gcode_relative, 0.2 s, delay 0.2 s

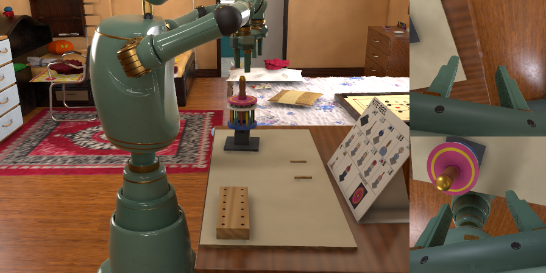R 398 30 352, 1 0 -100, 43 -90 0, 75. L 466 388 334, 1 0 -100, 43 91 1, 52. Base. Camera 389 -1715 730, -7 93 -35, 100 7 -3

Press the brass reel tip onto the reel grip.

T1 G91 G1 X-0.2 Y-9.6 Z0.8 A-0.1 B-0.3 C0.0 S80.2
